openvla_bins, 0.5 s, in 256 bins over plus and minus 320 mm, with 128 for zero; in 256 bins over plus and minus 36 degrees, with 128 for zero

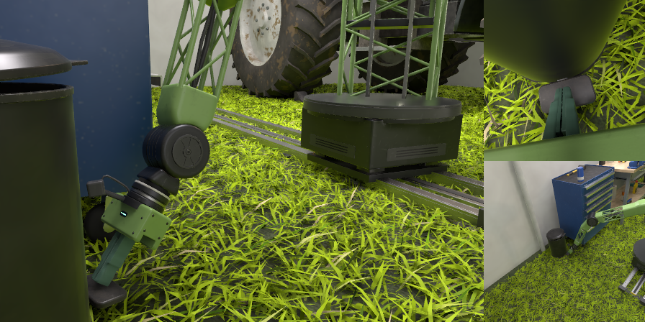R -219 190 651, -46 86 -23, -68 -17 71, 0. Base. Camera 381, 1 -97 -23

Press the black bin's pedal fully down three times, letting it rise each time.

128 135 130 128 128 128 0 128 128 128
